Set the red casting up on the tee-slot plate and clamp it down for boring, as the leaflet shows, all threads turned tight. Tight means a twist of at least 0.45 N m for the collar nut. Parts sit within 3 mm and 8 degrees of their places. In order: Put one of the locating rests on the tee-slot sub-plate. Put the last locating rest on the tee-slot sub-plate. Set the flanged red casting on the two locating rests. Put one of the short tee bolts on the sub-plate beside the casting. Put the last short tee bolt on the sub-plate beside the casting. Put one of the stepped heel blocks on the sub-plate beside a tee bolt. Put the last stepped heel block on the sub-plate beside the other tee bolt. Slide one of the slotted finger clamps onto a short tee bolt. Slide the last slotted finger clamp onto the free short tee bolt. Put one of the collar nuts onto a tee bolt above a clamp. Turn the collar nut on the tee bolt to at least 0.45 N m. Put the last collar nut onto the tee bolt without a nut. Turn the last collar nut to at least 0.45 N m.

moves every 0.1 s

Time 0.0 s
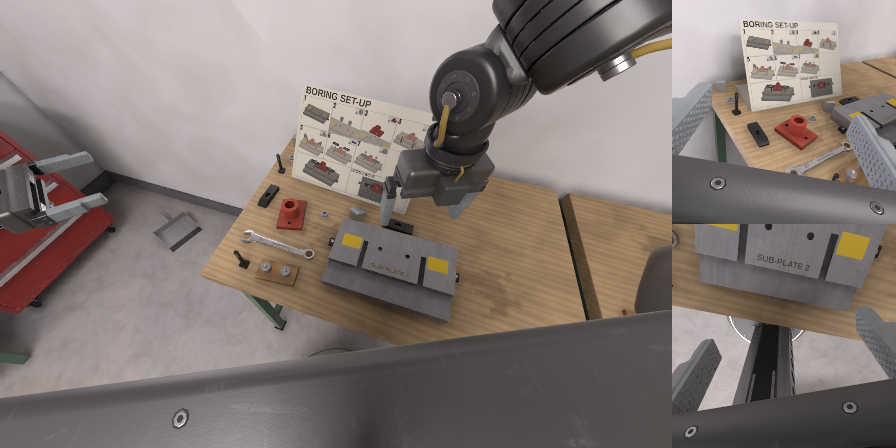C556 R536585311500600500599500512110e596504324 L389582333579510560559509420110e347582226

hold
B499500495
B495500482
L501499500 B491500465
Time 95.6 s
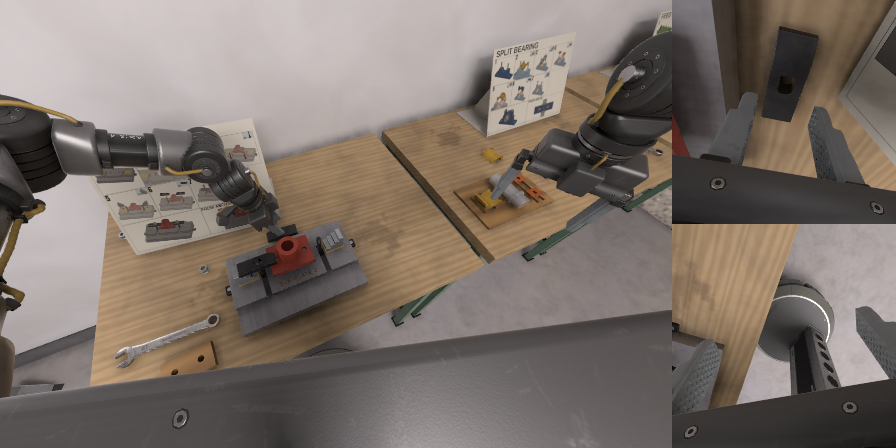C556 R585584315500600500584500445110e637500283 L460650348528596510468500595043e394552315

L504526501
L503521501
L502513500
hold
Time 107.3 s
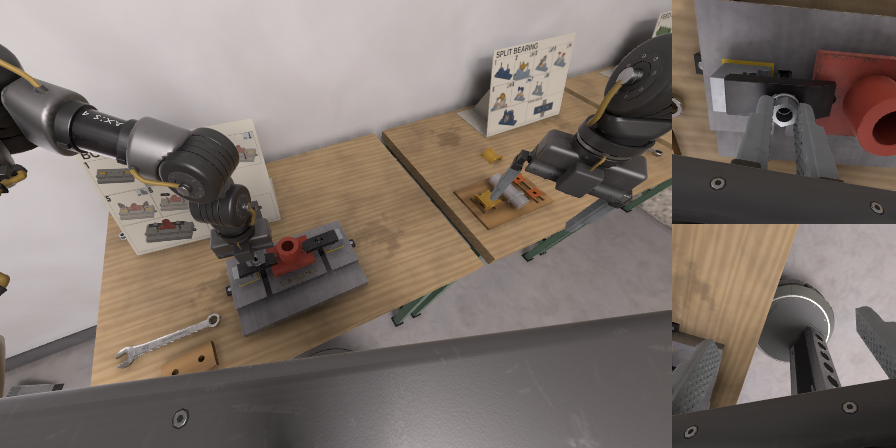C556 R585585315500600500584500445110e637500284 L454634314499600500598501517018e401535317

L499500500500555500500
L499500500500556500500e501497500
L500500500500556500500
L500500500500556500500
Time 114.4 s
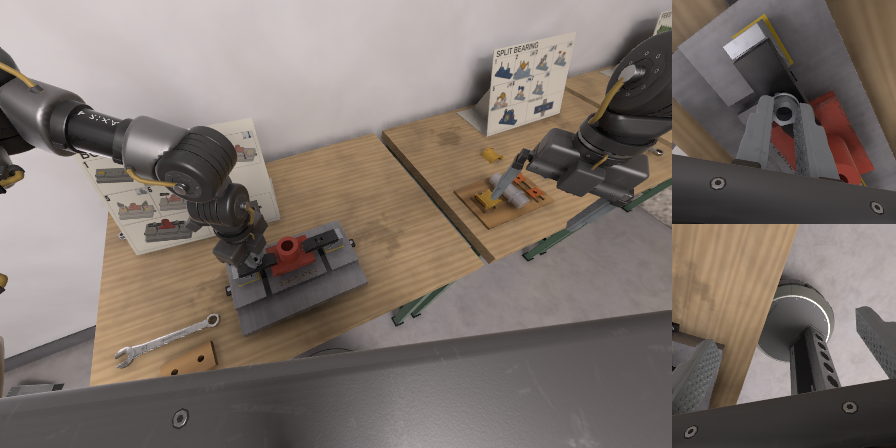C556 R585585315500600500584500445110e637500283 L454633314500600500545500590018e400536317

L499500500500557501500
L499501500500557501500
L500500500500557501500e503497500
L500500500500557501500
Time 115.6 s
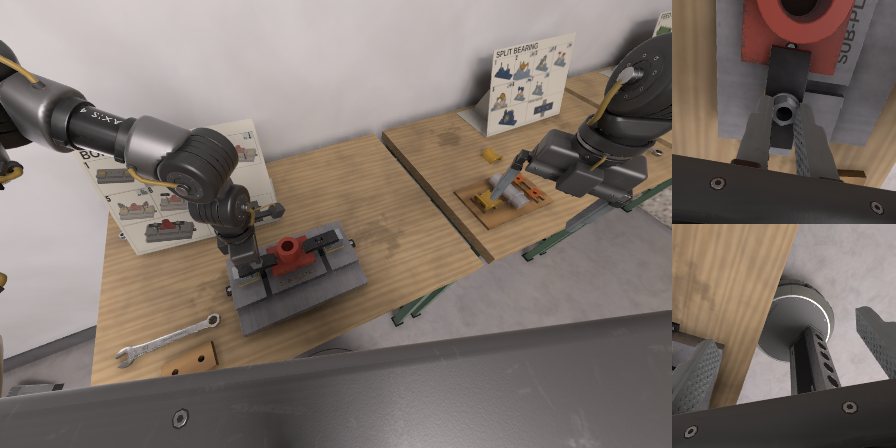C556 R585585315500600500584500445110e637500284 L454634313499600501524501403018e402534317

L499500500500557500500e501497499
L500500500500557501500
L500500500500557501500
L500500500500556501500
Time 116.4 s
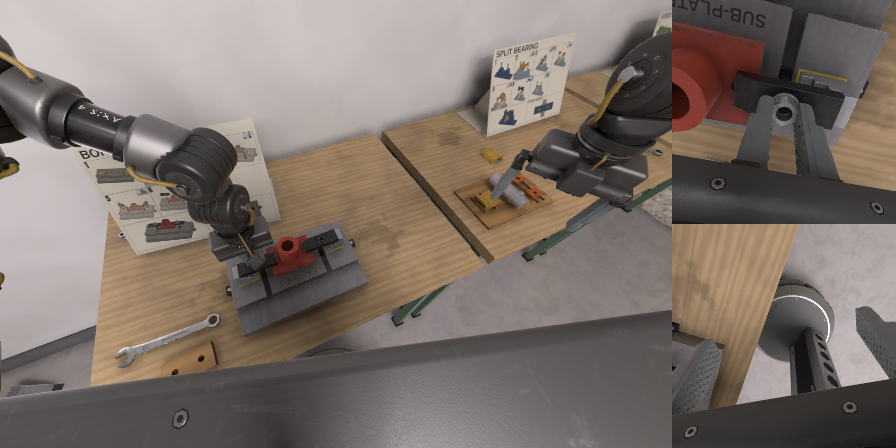C556 R585585315500600500584500445110e637500284 L454633314500600501408500462018e402531317

hold
hold
L500500500500500500510
L500500500500500500508
hold
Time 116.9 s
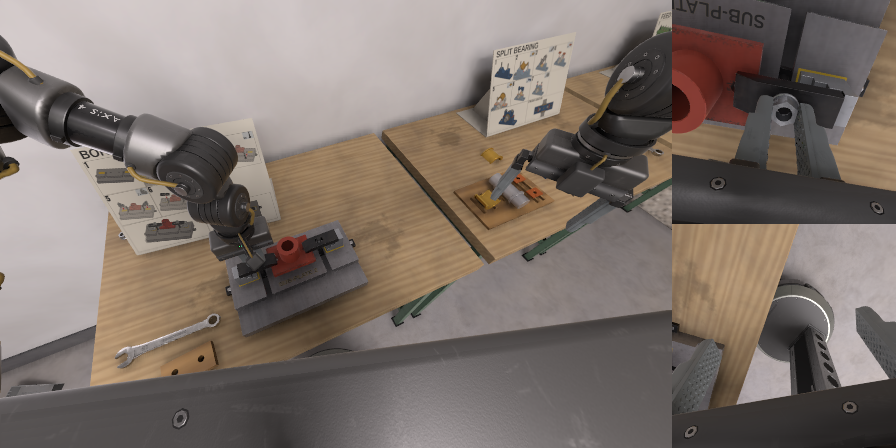C556 R585585315500600500584500445110e637500283 L454633314500600500407500462026e402531317

hold
L500500500500488500500
L500500500500467500500
L500500500500450500500
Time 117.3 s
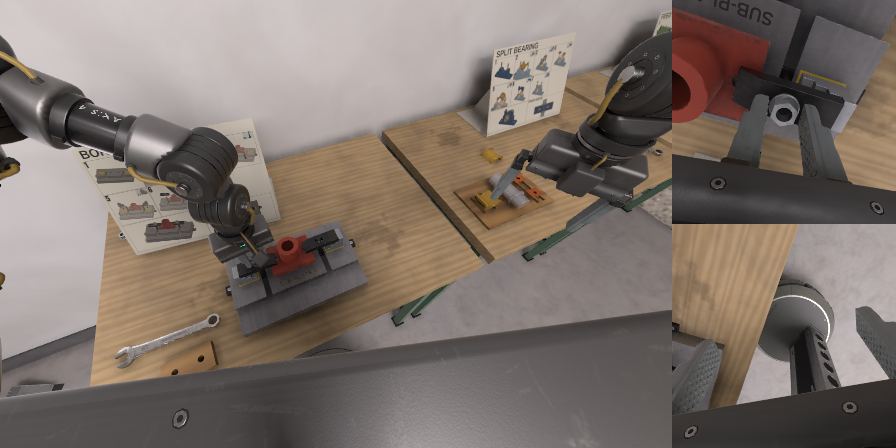C556 R585585315500600500584500445110e637500283 L454633314499600500417500444026e402532317

L499500500500444500500
L499500500501444500500e499501500
L500500500501443500500
L501500500501444499500
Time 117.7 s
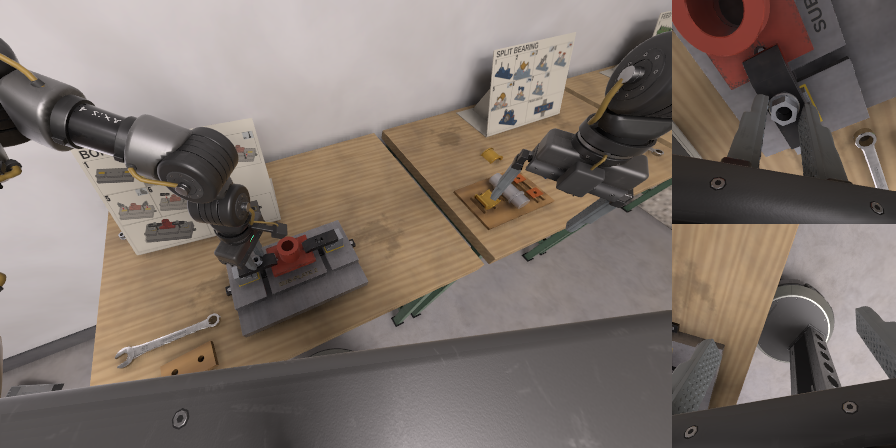C556 R586585315500600500584500445110e637500283 L453633314499600501482500402026e402533317

L500500499500443499500e499501499
L499500500500443500500
L500500500500443500500
L501500500501444500500
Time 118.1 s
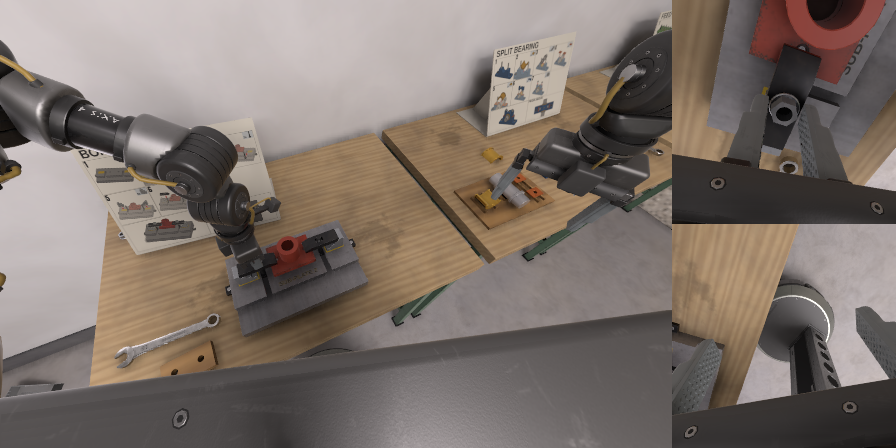C556 R586584315500600500584500445110e637500283 L454633314499600500559500419026e401533317

L500500500501444500500e499501501
L499500500500444500500
L499500500500444499500
L500501499500444499500e499501499
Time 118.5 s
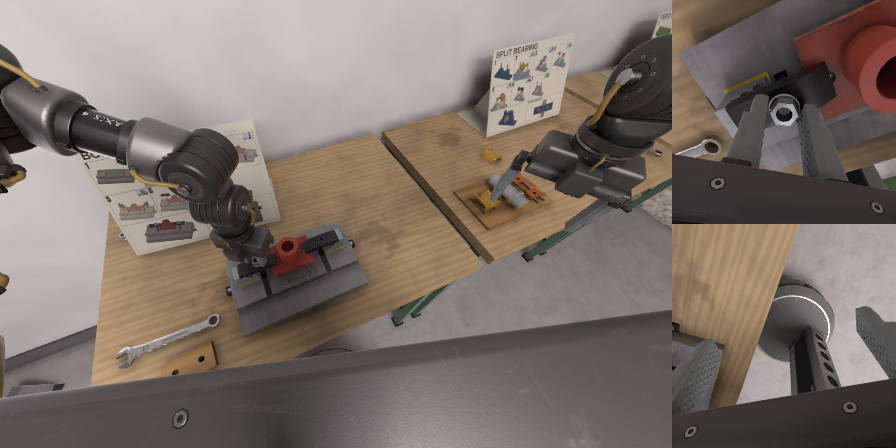C556 R585585315500600500584500445110e637500284 L453634314500600500599501486026e400536317

L500500500501443500500
L500500500500443500500
L500499500500444500500
L500500499500443500500e500502500
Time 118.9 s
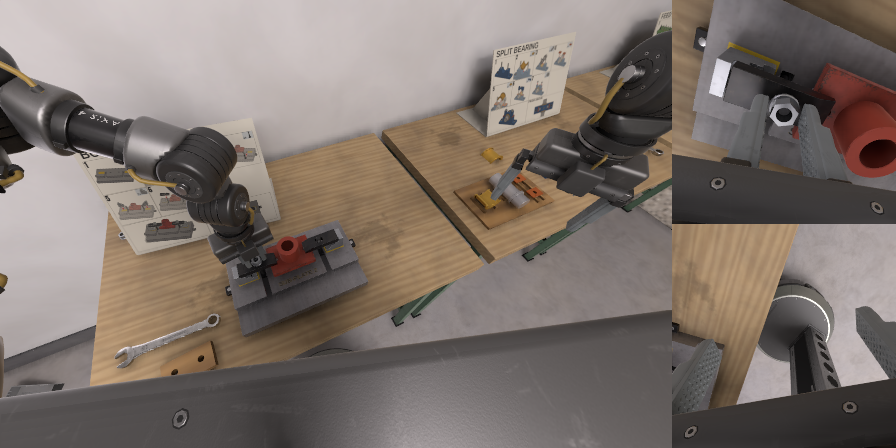C556 R585584315500600500584500445110e637500283 L453633314500600500578500562026e400535317

L500500500500444500500
L500500500500444500500
L500500500500444500500e500500501
L500500500501444500500
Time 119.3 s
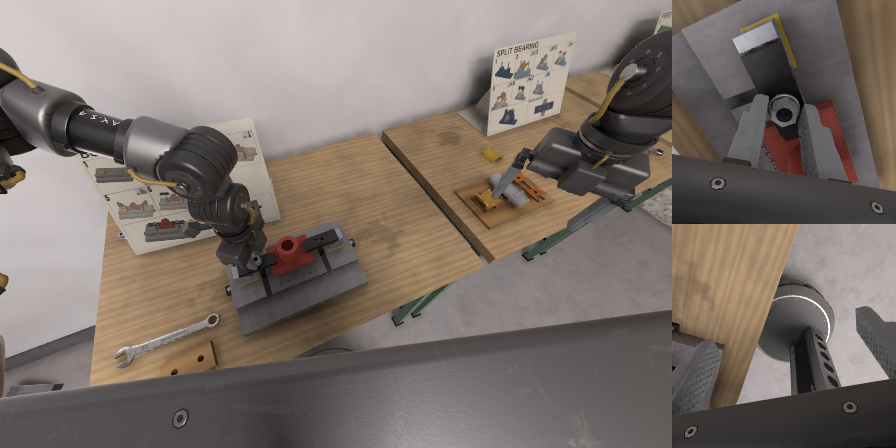C556 R585584315500600500584500445110e637500283 L453633314499600500510500600026e400536317

L500500500501443500500
L500501499500443499500
L500500500500443499500e499500499
L500500500500456500500
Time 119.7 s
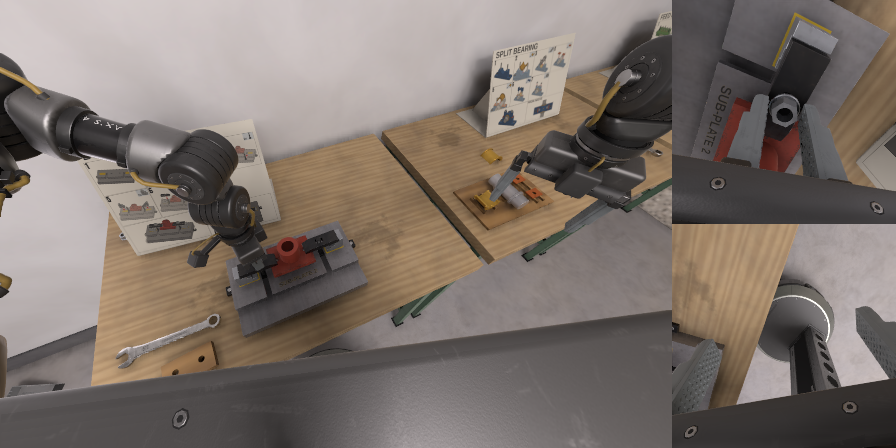C556 R585585315500600500584500445110e637500284 L454634314500600500435499576026e400538317

L500499500500477500500
hold
hold
L500500499500500500474
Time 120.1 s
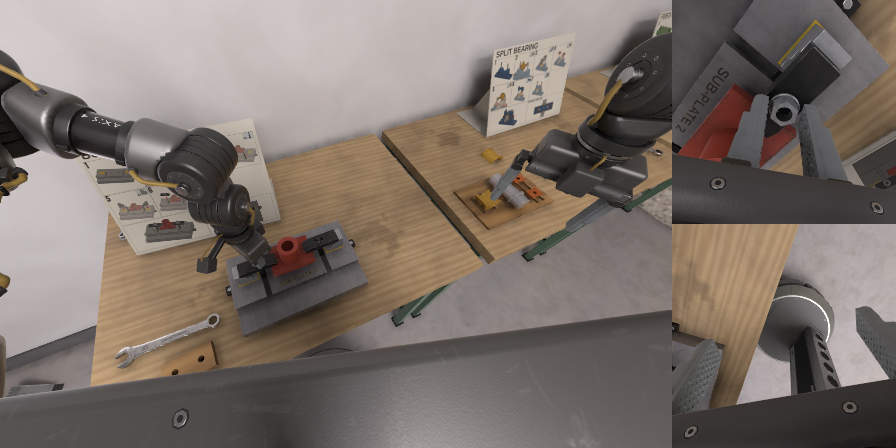C556 R585585315500600500584500445110e637500284 L453634314500600500421499561026e400537317

hold
L500500500
hold
L500500500500513500500
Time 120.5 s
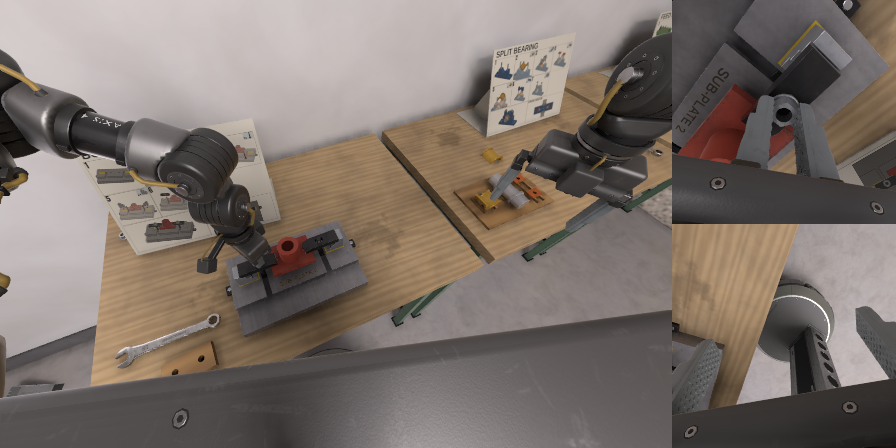C556 R585585315500600500584500445110e637500284 L454634314500600500421499561018e400537317

L500500500500534500500
L500500500500550500500
L500500500500555500500e502497500
L500500500500556500500
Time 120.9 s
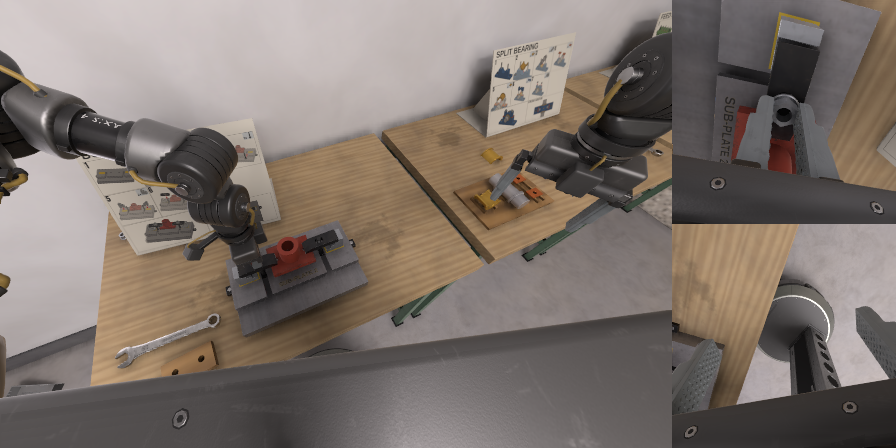C556 R586585315500600500584500445110e637500284 L454634314500600500469500595018e400537317

L500500500500557501500
L500500500500556501500
L500500500500556500500e501496500
L500500500500557500500
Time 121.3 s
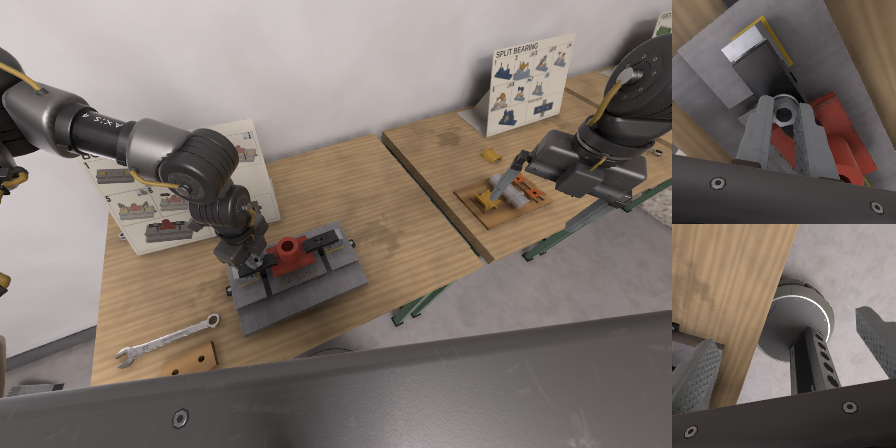C556 R585585315500600500584500445110e637500284 L454634314500600500547500588018e400536317

L500500500500556500500
L500500500500556500500
L500500500500556500500
L500500500500556501500e502497500
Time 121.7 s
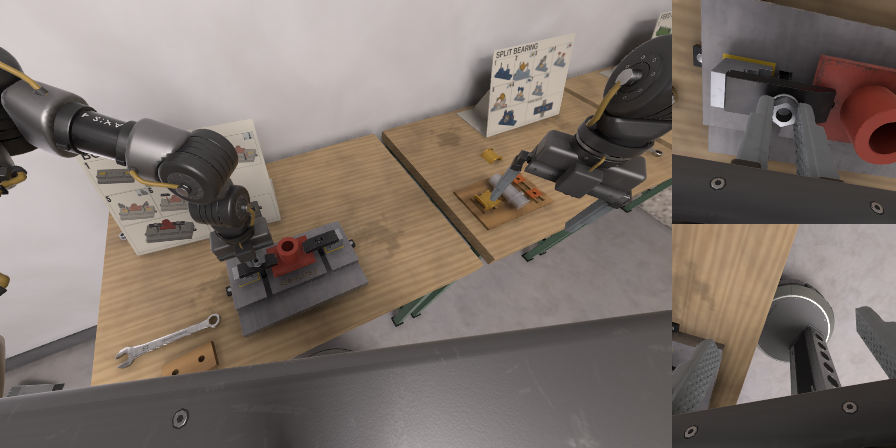C556 R585585315500600500584500445110e637500284 L454634314500600500596500527018e400536317

L500500500500557501500
L500500500500557500500e502496500
L499500500500557500500
L499501500500557500500
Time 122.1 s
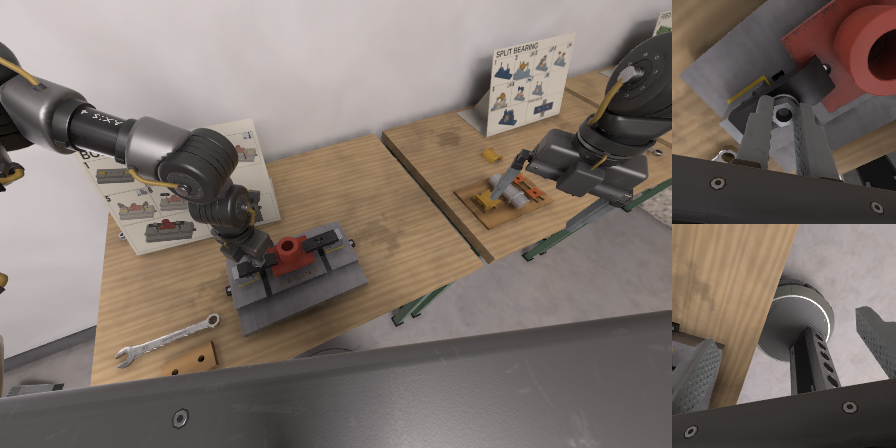C556 R585585315500600500584500445110e637500284 L454634314500600500586501449018e401534317

L499501500500556500500
L500500500500556501500e503498501
L500500500500557501500
L500500500500557501500e504496501
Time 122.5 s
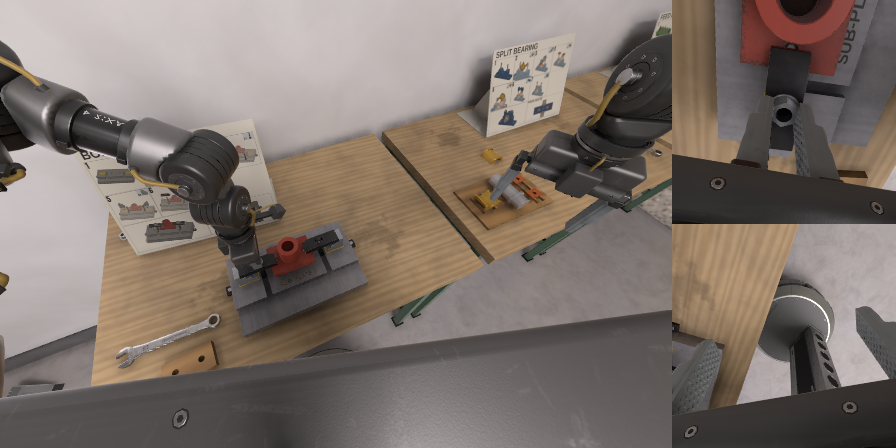C556 R585585315500600500584500445110e637500284 L454634314499600500523501403018e402534317

L499500500500556500500
L499500500500556500500
L499500500500556500500e502497499
L500500500500556501500
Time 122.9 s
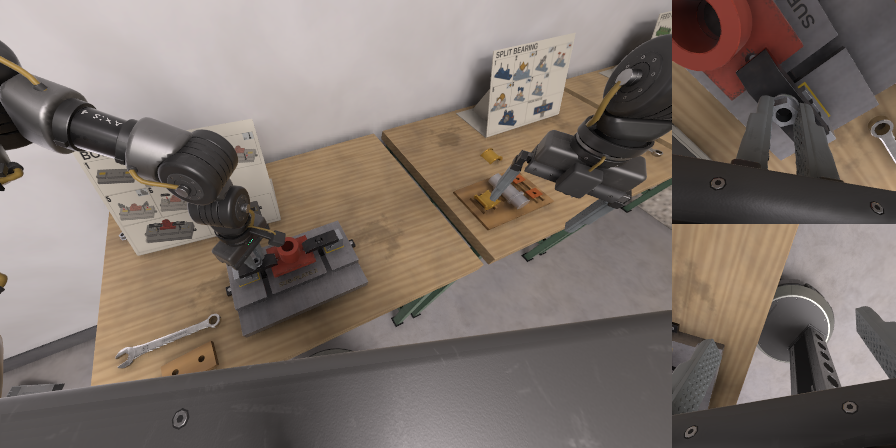C556 R585585315500600500584500445110e637500284 L454634314500600500446500416018e402533317

L500500500500557501500
L500500500500544501500
L500500500500523500500
hold
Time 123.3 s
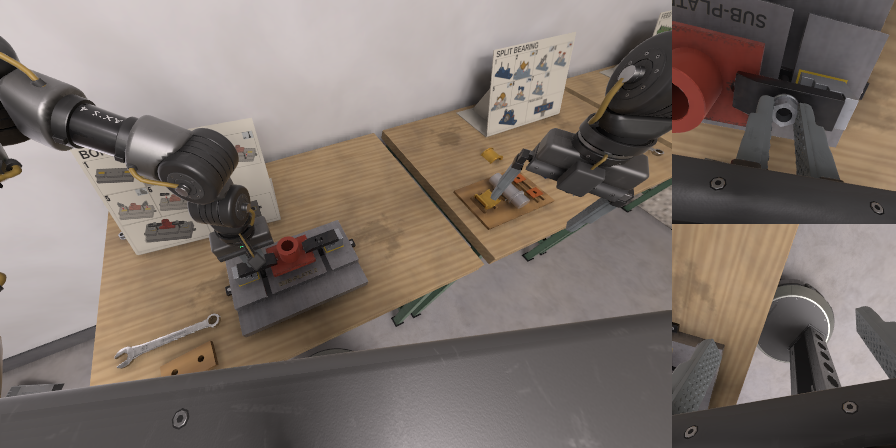C556 R585584315500600500584500445110e637500283 L454634313499600500408500461018e402532317

hold
hold
L500500500500500500510
L500500500500500500508
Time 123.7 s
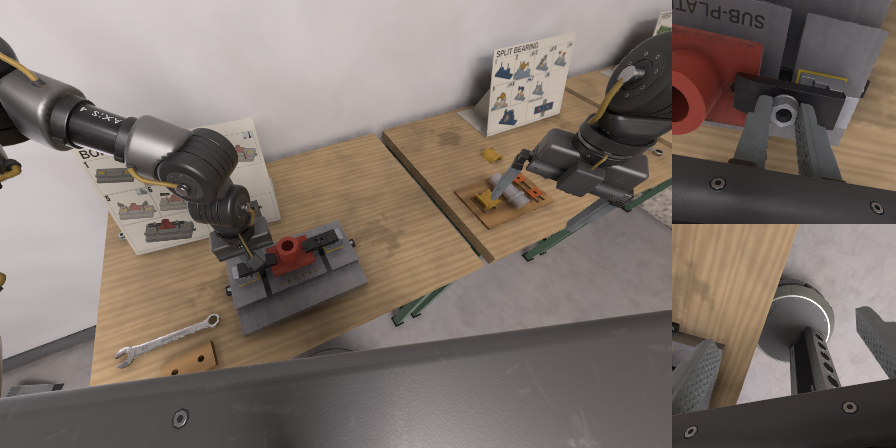C556 R585584315500600500584500445110e637500283 L454634314500600500408500462027e402532317

hold
hold
L499500500500496500500
L500500500500477500500e501498500
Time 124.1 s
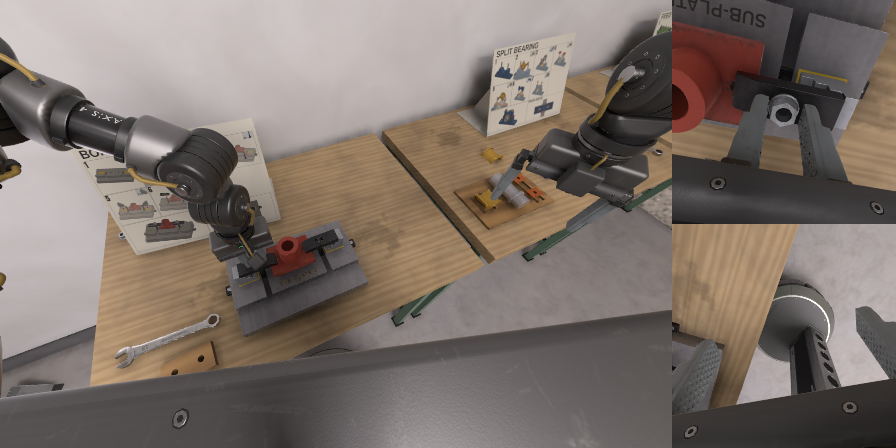C556 R585584315500600500584500445110e637500283 L453634314500600500410500457026e402532317

L500500500500457500500
L500500500500447500500
L500500500501444500500
L500500500501444500500e500501501
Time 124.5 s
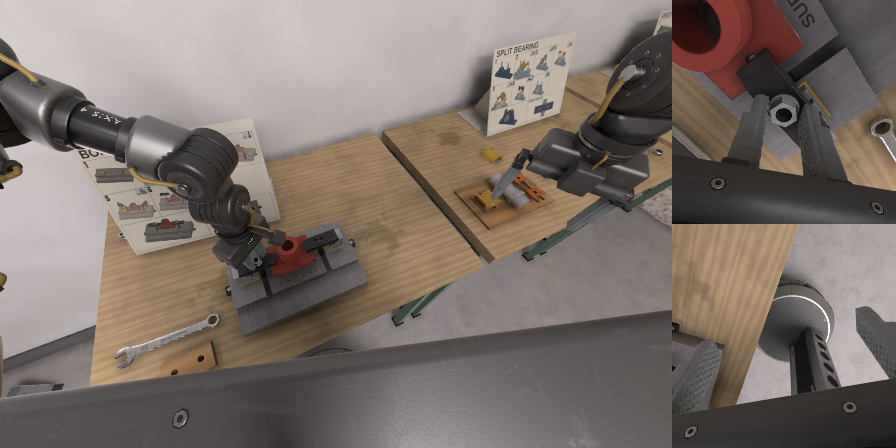C556 R585584315500600500584500445110e637500283 L453634314499600501464500407026e402533317

L500500500501444499500
L500500500500443499500
L500500499500443500500e499501500
L500499500500443500500
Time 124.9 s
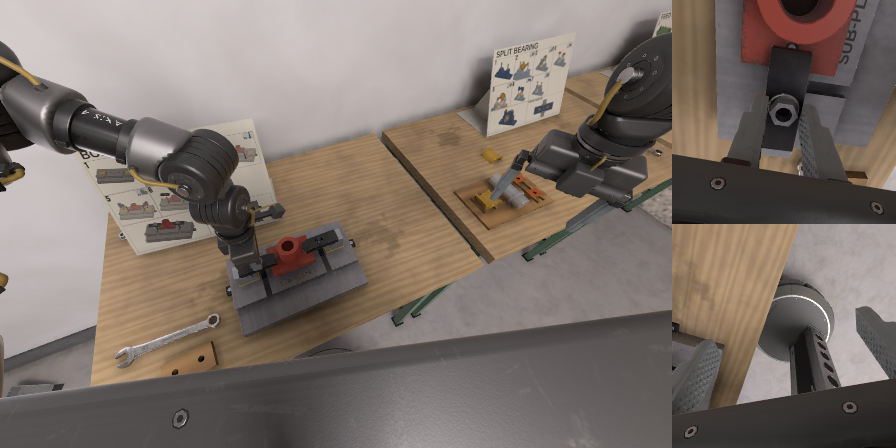C556 R586585315500600500584500445110e637500284 L454634313499600500542501409026e402534317

L500500500500444500500
L500500500501443500500e499501501
L499500500501443500500
L500500500500444500500
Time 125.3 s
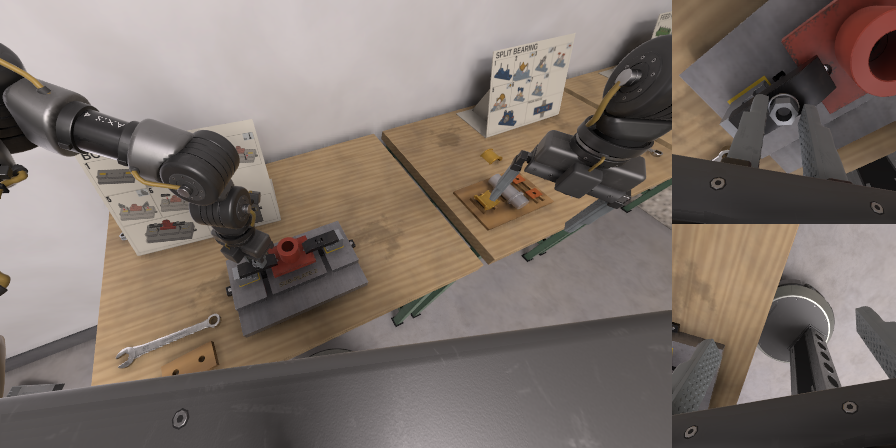C556 R585585315500600500584500445110e637500284 L453635314499600501595501468026e401535317

L500501500500444499500e499501499
L500500500501444499500
L500499500501443500500
L500499499500443500500
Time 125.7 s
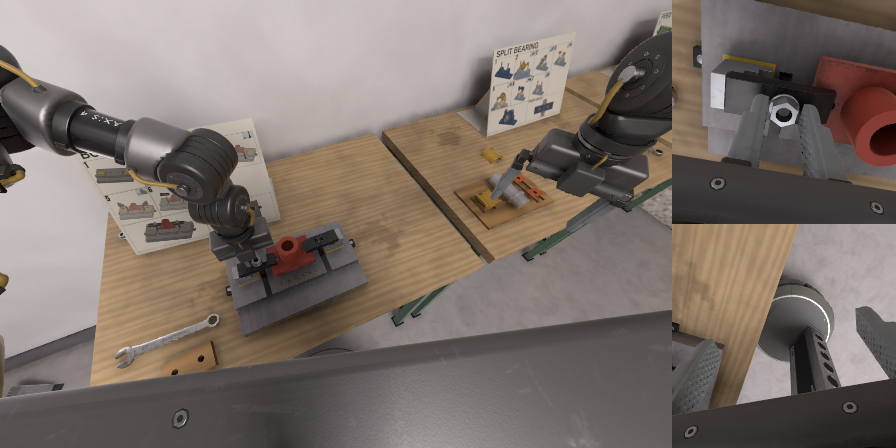C556 R585584315500600500584500445110e637500283 L454634314499600501589500546026e401535317

L500500499500444500500e500501501
L499500500500444500500
L500500500500444500500
L500500500500443499500e499501499
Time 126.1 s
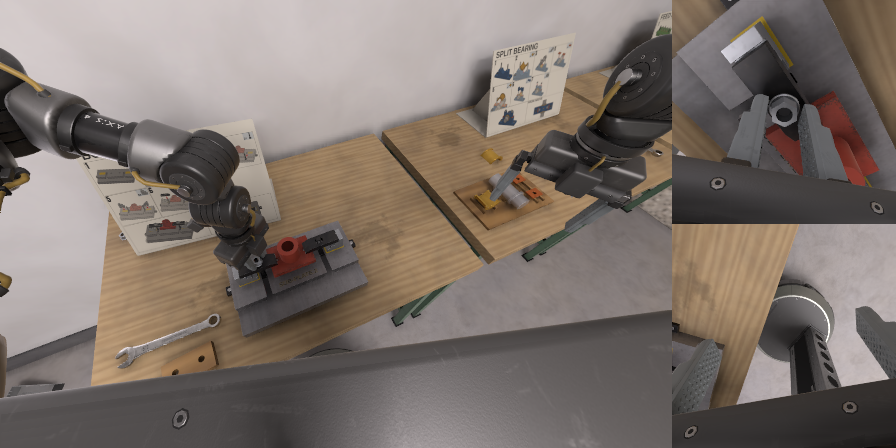C556 R585585315500600500584500445110e637500284 L454634313499600500529500596026e401537317

L500500500500443499500
L500500500500444500500
L500500500500443500500
L500500500501444500500e500501500
